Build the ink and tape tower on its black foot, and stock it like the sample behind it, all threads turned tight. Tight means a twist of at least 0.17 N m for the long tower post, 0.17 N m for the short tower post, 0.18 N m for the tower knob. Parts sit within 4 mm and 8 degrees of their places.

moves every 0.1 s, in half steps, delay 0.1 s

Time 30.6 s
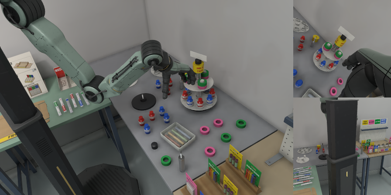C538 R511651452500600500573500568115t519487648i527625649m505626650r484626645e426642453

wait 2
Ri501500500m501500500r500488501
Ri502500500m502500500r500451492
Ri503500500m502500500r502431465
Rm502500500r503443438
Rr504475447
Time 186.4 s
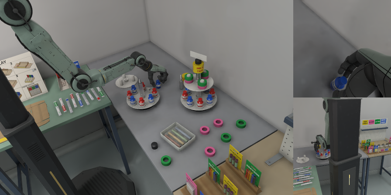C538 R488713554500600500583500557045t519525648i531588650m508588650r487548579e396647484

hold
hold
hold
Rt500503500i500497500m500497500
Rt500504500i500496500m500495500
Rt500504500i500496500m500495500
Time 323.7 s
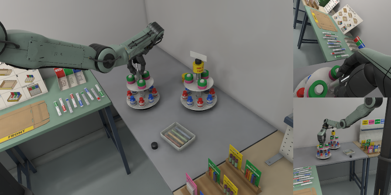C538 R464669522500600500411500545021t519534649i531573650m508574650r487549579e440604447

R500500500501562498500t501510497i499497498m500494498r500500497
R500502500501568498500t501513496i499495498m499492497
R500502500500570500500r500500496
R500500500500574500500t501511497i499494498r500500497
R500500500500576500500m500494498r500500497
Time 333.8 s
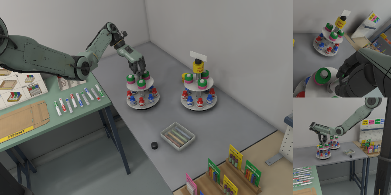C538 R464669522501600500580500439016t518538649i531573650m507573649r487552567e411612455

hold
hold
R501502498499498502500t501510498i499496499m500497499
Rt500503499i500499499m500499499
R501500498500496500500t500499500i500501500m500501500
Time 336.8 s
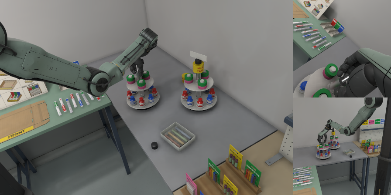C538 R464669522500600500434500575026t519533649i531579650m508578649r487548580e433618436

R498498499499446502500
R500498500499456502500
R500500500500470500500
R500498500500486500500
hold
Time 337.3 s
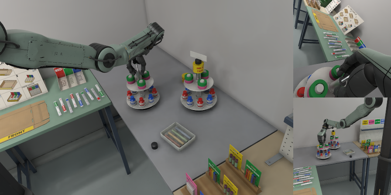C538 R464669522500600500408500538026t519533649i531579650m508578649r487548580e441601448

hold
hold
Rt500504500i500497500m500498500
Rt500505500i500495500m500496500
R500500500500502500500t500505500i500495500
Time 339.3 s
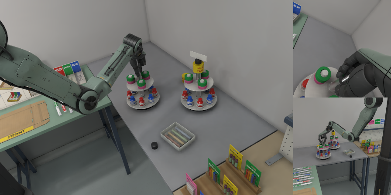C538 R464669522499600500511500599017t518538649i531573650m508574649r487550569e419631424

R500502503500566497500r500502498
R500502503500566497500
R500500503498566499500
R502502501498566499500
R502502501498568499500
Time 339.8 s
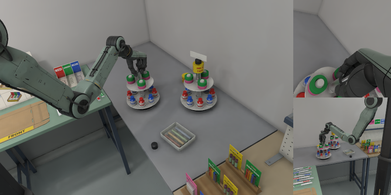C538 R464669522499600500567500574017t518538649i531573650m508574649r487552567e410634422

R502500501498568499500
R502502501498570499500
R502502501498574499500
R502500501498576499500
R502500501498578499500
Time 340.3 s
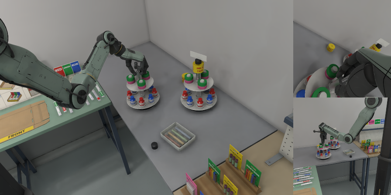C538 R464669522499600501599500516017t518538649i531573650m508574649r487552567e407631431

R502500501497580500500
R503500500497578500500
R501500498497572500500t504512497
R501500498497558500500
R501500498497540500500
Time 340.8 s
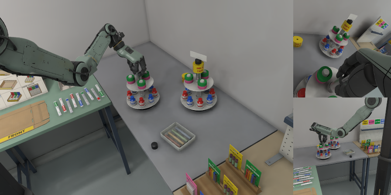C538 R464669522500600501583500444017t519538649i531573650m508574649r487552567e410614453

R501500498497522500500
hold
hold
Rt502509498i499496499m500497499
R501500498500498500500t501503500i500498500m500499500
R501500498500496500500t500499500i500501500m500501500
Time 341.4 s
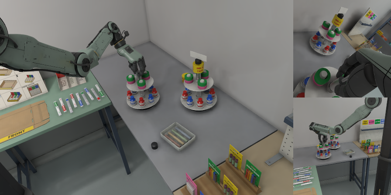C538 R464669522500600500577500437017t519538649i531573650m508574649r487552567e412611456

R501500498500490500500
R501502498500470500500i500501500m500501500
R500502500500446500500t500500499i500501500m500502500
R500500500500430500500t500498500i500503500m500503500
R501500498500422500500t500498500
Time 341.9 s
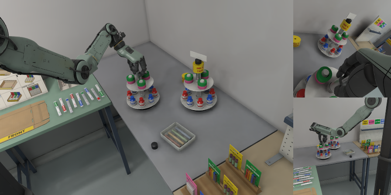C538 R464669522500600500590500456021t519535649i531574650m508575649r487552567e409618450

R501500498500422500500m500501500
R500500500503422500500i500501500r500498504
R499500502503424500500r500498505
R500500500502426501500i500501500m500501500r500497507
R500500500502428501500m500501501r500499507
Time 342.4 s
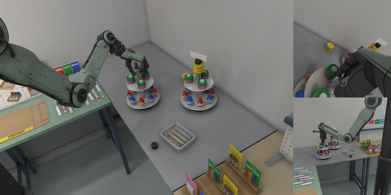C538 R464669522500600499596500528025t519533649i531577650m508577649r487550570e407631431

R500500500503432500500r500499506
R500500500503434500500r500500504
R500500500502434501500
R500500500502434501500r500500502
R500500500502434501500
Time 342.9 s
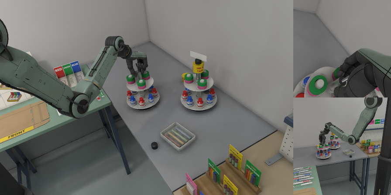C538 R464669522501600500559500580026t519533649i531578650m508578650r487549579e410635422

R500500500500434503500
R502500501500434503500
R502500501500432503500
R500500500499430502500
R500498500500428500500
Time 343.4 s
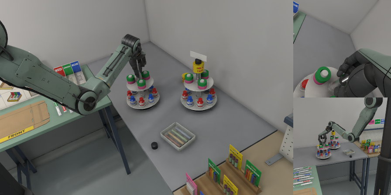C538 R464669522500600500493500600026t519533649i531578650m508578650r487549580e422629426

R500498500500424503500
R501498498500424503500
R503498500499426502500
R500498500499432502500
R499498502499438502500
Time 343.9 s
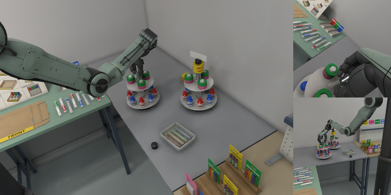C538 R464669522500600500430500572026t519533649i531578650m508578650r487549580e435615439

R500500500500446500500
R500498500500456500500
R498498499500468500500
R500498500500484500500
R500500500
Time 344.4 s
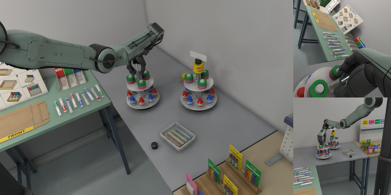C538 R464669522500600500408500539026t519533649i531578650m508578650r487549580e441602448

hold
hold
Rt500503500i500498500m500497500
Rt500506500i500496500m500495500
Ri500496500m500494500
Rt500500499i500495500m500494500
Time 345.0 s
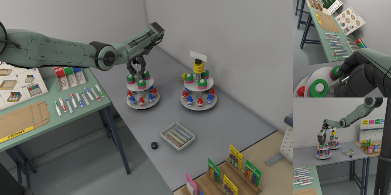C538 R464669522500600500407500537022t519535649i531576650m508576650r487549580e441601449

Rt500499499i500495500m500499499
Ri499495500m500500499
Rt501510498i499498499m500495498r500500499
Rt502519496i498495498m500491497r500500496
R500500500500506500500t502522494i499494497m499490496
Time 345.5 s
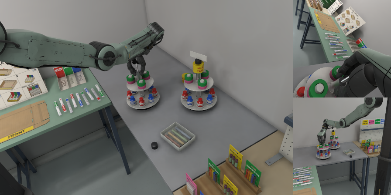C538 R464669522500600500407500537017t519536648i531572650m508573650r487549579e441601449

R500498500500524500500t502520494i499492497r500500496
R500500500500540500500t502520494m499489496r500500497
R497500500500548500500t502518494m500490496r500500497
R497500500500558500500t502520494i498491497m500490496r500500497
R500500500500566500500r500501497
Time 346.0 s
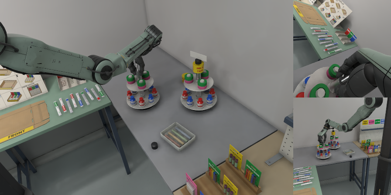C538 R464669522500600500423500564016t520537648i531572650m508572650r487549573e437611442

R500500500500570500500t502524492i498490496m499488495r500501497
R500500500500572500500t502526491i498488496m499487495r500501497
R499500502500574500500r500501497
R499502502500574500500m500487494
R499502502498574499500r500502499
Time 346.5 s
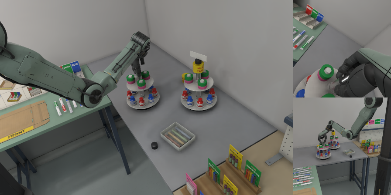C538 R464669522499600500488500599015t519538649i531571650m508571650r487551568e422629426

R499502502498572499500
R499502502501568498500
R500502500500566500500
R500502500498566499500
R499502502498566499500
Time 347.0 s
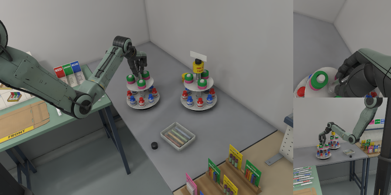C538 R464669522499600500546500589015t519538649i532571650m508572650r487552568e413634422

R499502502498566499500
R500502500498566499500
R500502500498568499500
R500502500499570502500
R500502500499572502500
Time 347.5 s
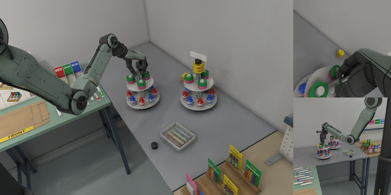C538 R464669522500600501592500538015t518538648i532571650m508572650r487552568e407632428

R500502500497572500500
R502502501498576499500t504519494i498493497m499490496r500500499
R502502501498580499500
R502502501499574502500t508523493i497492497m499487495
R502502501499556502500t510525492i497491497m499486494
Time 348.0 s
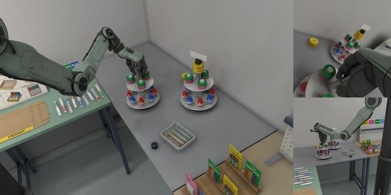C538 R464669522500600500597500475015t513538648i532570649m508573650r487552567e407624442

R502500501500536500500t512526491i497490496m499485493
R501500498500518500500t513526491
Rt515526491
hold
hold
Rt510516496i499494498m500491496
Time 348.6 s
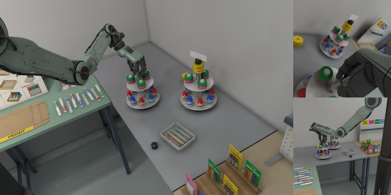C538 R464669522500600500589500454014t512539648i531570649m507573650r487552567e410617451

Rt502503500i500499500m500498500
Rt500499500i500501500m500501500
hold
Rt501500500i499501500m500501500
Rt501500500i500501500m500501500
Rt501497500i500504500m500504500
Rt504493500i500510500m500508499r500498505
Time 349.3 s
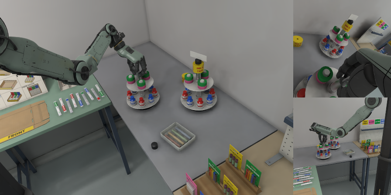C538 R464669522500600500589500453019t512536648i531572649m507575651r487552567e410616451

Rt506491500i500512500m501509499r500496508
Rt505495501i500508501m501506500r500497509
Rt503498501i500503501r500499507
Rt502500500
Rr500500503
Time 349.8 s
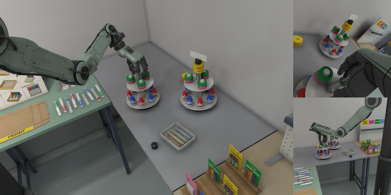C538 R464669522500600500588500453038t519528649i531584650m508585650r487549578e410616451

hold
hold
R500468500t501499500i500501500m500501500
R500436500t501496501i500505500m500504500
R506422499500492500500t500492501i500508500m500508500
R512426497500482500500t500490500i500510500m500510500
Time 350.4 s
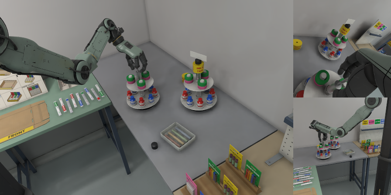C538 R464660522500600500589500454043t520525649i531587650m508587650r487548580e410616451

R523438495500474500500t500489500i500510500m500511500
R530452492497468500500i500508500
R538466488497466500500t500495500
R540476489500468500500
R525488493501480498500
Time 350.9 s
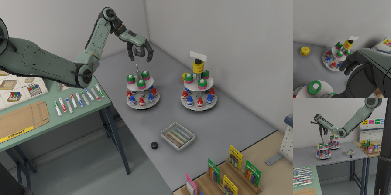C538 R472646520500600499598500480068t519513649i531600650m508600650r487548580e412618448

hold
hold
R499500502500500500500
hold
hold
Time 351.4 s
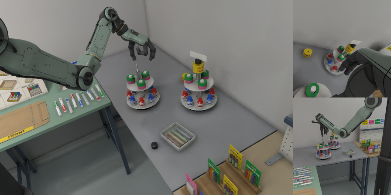C538 R474646520500600500599500486069t519512649i531600650m508600650r487548580e414620445

B506500500
B516500500
B528500500
B538500500
B546500500
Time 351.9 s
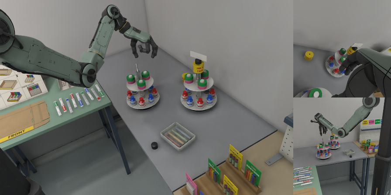C538 R478645526500600500599500486069t519512649i531600650m508600650r487548580e417620451

B552500500
B556500500
B557500500
B555500500
B551500500
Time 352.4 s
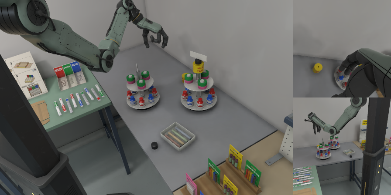C538 R493645552500600500599500486069t519512649i531600650m508600650r487548580e431620476

B546500500
B538500500
B527500500
B516500500
hold
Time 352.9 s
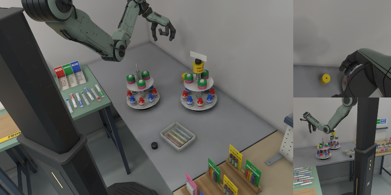C538 R504646571500600499599500486069t519512649i531600650m508600650r487548580e443620496

hold
hold
hold
hold
R518512498500492500500
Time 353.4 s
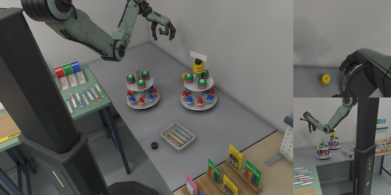C538 R504645571500600500599500486069t519512649i531600650m508600650r487548580e443620497

R533524492500482500500
R538544488500474500500
R538560488500468500500
R537572490502464501500
R535574493503462500500
